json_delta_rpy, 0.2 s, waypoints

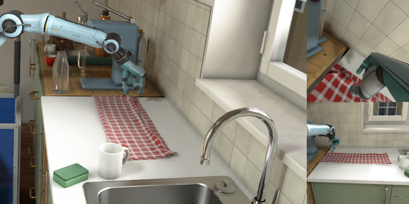R 401 794 64, 0 0 -100, 0 100 0, 26, tips 18 25 148, 18 86 149, 8 52 88, -12 48 78, -26 47 71. Camera 2249 284 711, -89 30 -34, 28 95 11

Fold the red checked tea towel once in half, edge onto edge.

{"arm": {"position": {"x": -0.2, "y": 0.1, "z": 0.2}, "rotation": {"roll": 0.0, "pitch": -0.3, "yaw": 0.0}, "thumb": {"thumb_x": -0.5, "thumb_y": 0.1, "thumb_z": -0.1}, "index": {"index_x": -0.2, "index_y": -0.7, "index_z": 0.4}, "middle": {"middle_x": -0.1, "middle_y": 0.0, "middle_z": 0.1}, "ring": {"ring_x": 0.0, "ring_y": 0.1, "ring_z": -0.1}, "little": {"little_x": 0.2, "little_y": 0.0, "little_z": 0.2}}}
